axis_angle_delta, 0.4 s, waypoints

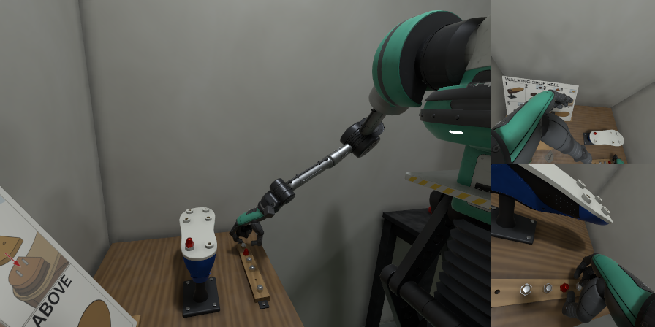R 343 -410 48, -1 0 -100, 86 -50 -1, 15, tips 17 25 107, 17 68 108, 7 44 74, -10 40 66, -21 39 59. L 498 30 646, -4 -73 -68, -93 -23 29, 96, tips 15 12 123, 21 -106 124, 4 -106 125, -13 -107 122, -28 -104 102. Base. Camera 514 262 494, -23 -94 -24, -97 23 2

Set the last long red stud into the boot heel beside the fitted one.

right position: 0.0 0.0 -3.6; rotation: -0.68 -0.68 -0.29 0.2; thumb: 0.0 0.0 0.0; index: 0.0 -0.1 0.0; middle: 0.0 0.0 0.0; ring: 0.0 0.0 0.0; little: 0.0 0.0 0.0
left position: 0.0 0.0 0.0
base: 0.0 0.0 0.0
